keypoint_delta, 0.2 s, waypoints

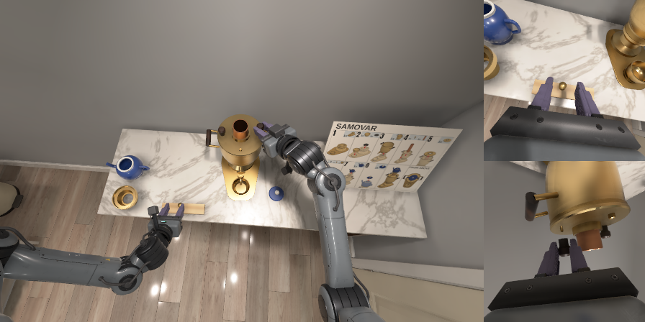R 63 640 359, -46 53 71, -84 -1 -54, 24. L -243 823 134, 3 71 71, 100 0 -4, 44. Base. Head 5 69. Camera 917, 0 93 36, 100 0 0

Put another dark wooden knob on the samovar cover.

R499505500481499488521500514 L500500500 B500500500 E500500
